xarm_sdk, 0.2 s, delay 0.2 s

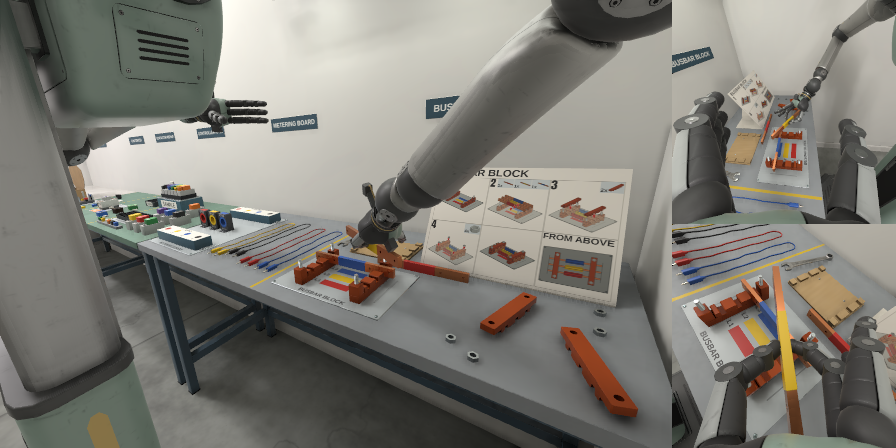R 429 -166 131, 54 59 -60, 81 -56 17, 2, tips 0 -10 143, 23 85 142, 0 10 146, -23 78 145. L 388 192 448, 14 -98 -15, -98 -12 -14, 126, tips 0 76 145, 23 -74 147, 0 -74 147, -23 -74 147. Base. Camera -149 -531 387, 75 60 -29, 61 -79 -7
right.set_servo_cartesian([428.8, -166.4, 131.0, 163.9, -51.3, 68.3])
right.set_gripper_position(15)
right.move_thumb(0.0, -9.7, 143.0)
right.move_index(23.0, 85.4, 142.3)
right.move_middle(0.0, 10.2, 145.6)
right.move_ring(-23.0, 78.4, 145.0)
left.set_servo_cartesian([388.4, 191.6, 447.8, -138.3, -78.1, -124.1])
left.set_gripper_position(850)
left.move_thumb(0.0, 75.8, 144.9)
left.move_index(23.0, -74.1, 146.5)
left.move_middle(0.0, -74.1, 146.5)
left.move_ring(-23.0, -74.1, 146.5)
base.move(0.0, 0.0, 0.0)

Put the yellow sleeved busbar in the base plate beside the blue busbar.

right.set_servo_cartesian([435.8, -106.8, 114.9, 164.7, -51.4, 89.7])
right.set_gripper_position(0)
right.move_thumb(0.0, 24.9, 117.3)
right.move_index(23.0, 88.9, 140.0)
right.move_middle(0.0, -41.6, 95.9)
right.move_ring(-23.0, 77.8, 145.3)
left.set_servo_cartesian([388.3, 191.8, 447.8, -138.4, -78.1, -124.1])
base.move(0.0, 0.1, 0.0)
